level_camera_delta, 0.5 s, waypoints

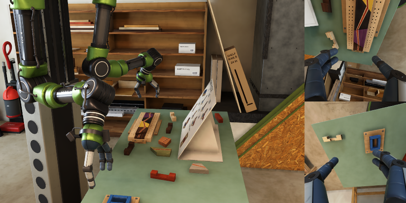R -159 467 774, 8 100 -6, 23 4 97, 83, tips 0 -50 145, 12 49 146, -12 49 147. L -29 495 1652, 16 96 23, -98 13 16, 82, tips 0 50 145, 12 -49 147, -12 -49 147. Base. Camera 650, 0 31 95, 100 1 0

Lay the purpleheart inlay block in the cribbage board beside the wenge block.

done
